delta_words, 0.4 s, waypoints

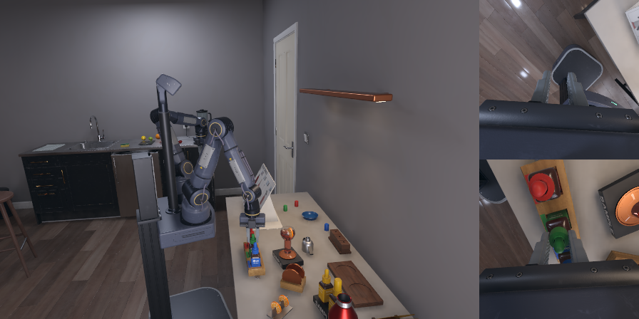R 34 696 1187, 0 100 0, 99 0 -12, 27. L -272 479 1939, 1 100 0, 77 -1 -64, 25. Base. Camera 808, -1 26 97, 100 4 0

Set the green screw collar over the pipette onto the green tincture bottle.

R down 2 away 1 cw 51 close 27 L right 0 tipaway 0 B500500500
